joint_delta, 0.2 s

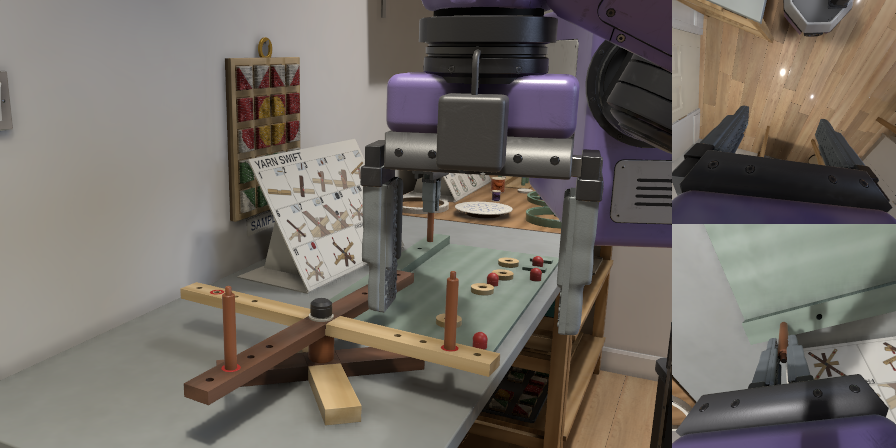R joints 52 90 92 42 -39 -79 -7, 254 -807 118, 0 0 -100, 42 91 0, 14. L joints 116 120 92 127 25 159 -164, 260 500 354, 0 0 -100, -98 21 0, 94. Torso joints 824. Base. Camera 295 887 490, 11 -96 -24, -99 -11 0

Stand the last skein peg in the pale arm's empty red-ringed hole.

R535552537575453453553486 L500501500499500499499500 B500500500
